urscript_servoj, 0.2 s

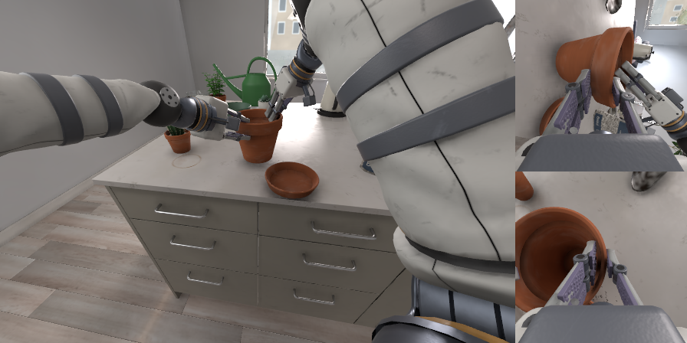R joints 151 -4 -56 80 67 -62 -65, 517 -432 1057, 57 2 -82, 0 -100 -2, 15. L joints 127 -13 66 57 -28 -19 65, 488 -291 1050, 30 -85 -43, 17 -40 90, 31. Torso joints 429. Camera 94 -54 1215, 67 -49 -56, -59 -80 0
servoj([2.6351, -0.0634, -0.9745, 1.3959, 1.1761, -1.0869, -1.1372]) # right
rq_move(223) # right
servoj([2.2208, -0.2224, 1.1577, 0.9991, -0.4959, -0.3318, 1.1280]) # left
rq_move(189) # left
set_torso([0.429])

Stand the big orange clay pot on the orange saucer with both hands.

servoj([2.6678, -0.0852, -1.0209, 1.3993, 1.1534, -1.1470, -1.1305]) # right
rq_move(255) # right
servoj([2.2982, -0.2098, 1.1606, 1.0476, -0.4777, -0.3275, 1.1695]) # left
rq_move(255) # left
set_torso([0.430])
